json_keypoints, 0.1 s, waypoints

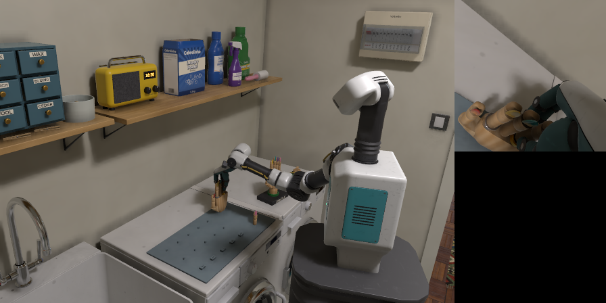R 523 -564 977, -5 -1 -100, 92 -38 -4, 8, tips 15 34 124, 24 54 124, 5 59 125, -10 43 56, -22 42 51. Base. Camera 141 981 1761, 21 -91 -35, -97 -24 3
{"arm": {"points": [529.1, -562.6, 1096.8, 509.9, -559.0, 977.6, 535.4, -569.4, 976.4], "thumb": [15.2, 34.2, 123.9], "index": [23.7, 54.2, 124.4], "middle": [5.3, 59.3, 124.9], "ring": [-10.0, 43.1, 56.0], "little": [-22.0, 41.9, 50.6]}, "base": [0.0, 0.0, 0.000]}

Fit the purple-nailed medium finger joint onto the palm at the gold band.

{"arm": {"points": [529.5, -563.4, 1103.5, 513.1, -560.8, 984.3, 531.5, -568.4, 983.3], "thumb": [14.2, 47.0, 119.5], "index": [23.2, 52.1, 123.6], "middle": [5.3, 50.9, 121.3], "ring": [-10.2, 42.9, 55.8], "little": [-21.7, 41.9, 50.5]}, "base": [-0.2, -0.5, 0.000]}
